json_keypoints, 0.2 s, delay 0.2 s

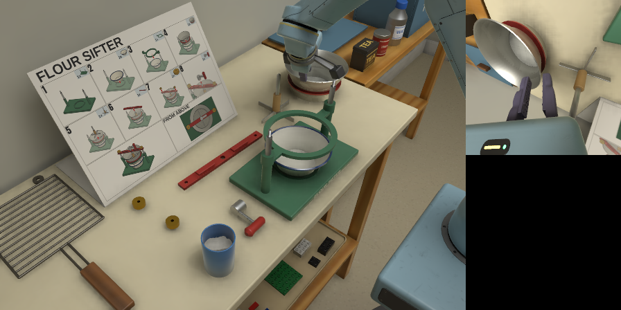R 576 -103 927, 13 -44 -89, -24 85 -46, 20. Camera 101 701 1509, 49 -55 -68, -75 -66 0
{"arm": {"points": [560.5, -50.0, 1033.7, 580.9, -120.1, 936.4, 571.3, -85.9, 918.0]}}

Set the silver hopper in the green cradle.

{"arm": {"points": [560.1, -50.9, 1028.7, 580.7, -121.3, 931.6, 571.1, -87.1, 913.0]}}
